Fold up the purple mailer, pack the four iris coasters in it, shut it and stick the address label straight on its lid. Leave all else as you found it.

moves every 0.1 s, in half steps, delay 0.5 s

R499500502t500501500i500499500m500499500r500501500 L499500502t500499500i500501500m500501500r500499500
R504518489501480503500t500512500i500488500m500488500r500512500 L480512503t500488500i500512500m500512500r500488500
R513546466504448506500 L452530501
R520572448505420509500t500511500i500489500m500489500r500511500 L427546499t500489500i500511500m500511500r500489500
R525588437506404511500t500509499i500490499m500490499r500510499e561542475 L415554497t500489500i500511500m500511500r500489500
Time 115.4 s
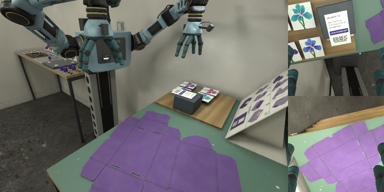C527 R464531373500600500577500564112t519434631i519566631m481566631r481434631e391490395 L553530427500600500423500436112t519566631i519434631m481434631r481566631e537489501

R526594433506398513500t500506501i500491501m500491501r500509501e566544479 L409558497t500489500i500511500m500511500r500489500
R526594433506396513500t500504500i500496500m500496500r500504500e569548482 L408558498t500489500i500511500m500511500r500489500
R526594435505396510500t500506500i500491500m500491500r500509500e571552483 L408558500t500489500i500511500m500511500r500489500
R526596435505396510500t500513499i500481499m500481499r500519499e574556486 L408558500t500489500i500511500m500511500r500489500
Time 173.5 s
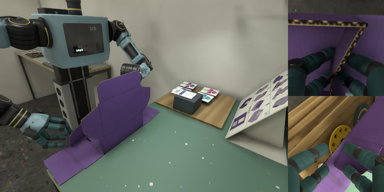C527 R431595349567571523567429523020t518482631i519518631m481517631r481482631e334511349 L484599386496600494562507578000t518506630i519492631m481493630r481508630e499560463

R537502525
R528502526500502500500i500508503
Ri500514505
R497504497i500516506
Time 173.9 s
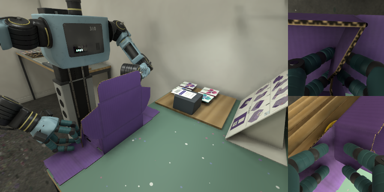C527 R441595347567571523567429524017t518482631i519516630m481517631r481482631e341515343 L484599386496600494562507578000t518506630i519492631m481493630r481508630e499560463

R477500465500494500500i500519506
R468472427499464502500i500520506
R468436401499430502500i500509502
R481430417501430498500i500498499
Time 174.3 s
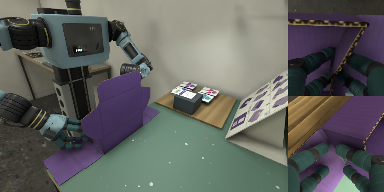C527 R445595350567571523567429523008t518482631i519507627m481518631r481482631e344516341 L484599386497600495562506578000t518507630i519492631m481493630r481508630e499560463

R491448451504454495500i500493498
hold
R500492494
Ri500498500
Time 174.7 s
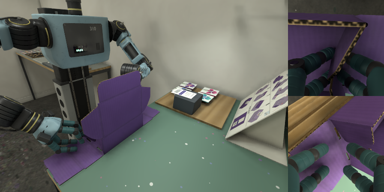C527 R440592341561572532564431534026t518482631i519525633m481518631r481482631e343515342 L484599386496600494562507579000t518506630i519492631m481493630r481508630e499560463

hold
Rt500498501i500501501m500501501r500499501
Rt500489503i500510503m500511503r500489503
Rt500475504i500527504m500527504r500472504
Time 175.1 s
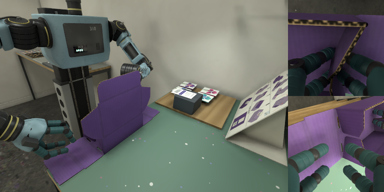C527 R439585335555570545554429545020t518482631i519519631m481518631r481482631e346516340 L484599386496600494562507579000t518507630i519492631m481493630r481508630e499560463

Rt500463501i500537501m500537501r500463501
Rt500464498i500537498m500537498r500463498
Rt500475496i500528496m500527496r500473496
Rt500486497
hold
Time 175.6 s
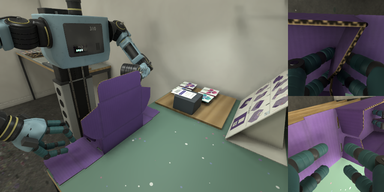C527 R439585335555570545554429545029t518477633i519523633m481523633r481478633e346516340 L484599386496600494562507579000t518507630i519492631m481493630r481508630e499560463

Ri500503499
R495500496500490500500t500510500i500491500m500491500r500509500 Lt500492497i500513494m500512495r500487495
R480500490504470495500t500512500i500488500m500489500r500511500 Lt500489495i500518490m500517491r500482491
R466498482510458491500t500511500m500489500r500511500 Li500519490r500481491
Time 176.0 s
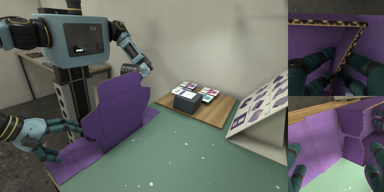C527 R439585335555570545554429545107t518438632i519561633m481561633r481439632e346516340 L484599386496600494562507579000t518507630i519492631m481493630r481508630e499560463

R454494480513466488500t500505499i500491499m500491499r500509499
R450494480513482488500t500503501i500496501m500496501r500504501
R448498480513494488500t500502500i500499500m500499500r500501500
R447504481515498489500t500503500i500496500m500496500r500504500
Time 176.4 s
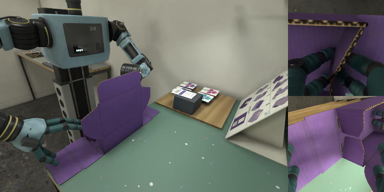C527 R438585335554570547553429547107t518439632i519562632m481561632r481438632e347516339 L484599386496600494562507579000t518506630i519492631m481493630r481508630e499560463

R451512483515498489500t500508500i500488500m500488500r500512500
R455520484515498489500t500500499i500501500m500501500r500499500
R462528487514500491500t500500499i500501499m500502499r500498499
R471536493513500490500t500497500m500505499r500495499
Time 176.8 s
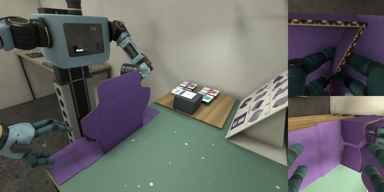C527 R431584332549564560539423550088t518447632i519552632m481551632r481448632e347516339 L484599386496600495562507579000t518506629i519492630m481493630r481507629e499560463

R481542499512500492500
R493544506509500493500
R506536513
R514526518
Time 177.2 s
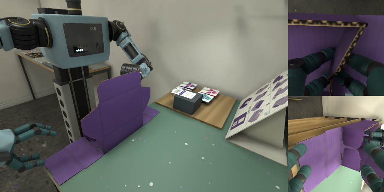C527 R422586330552555565534416543079t518452631i519547632m481547632r481453632e347517339 L484599386496600494562507579000t518506629i519492630m481493630r481507629e499560463

R519514523
R520504525
R522494526
R521484523
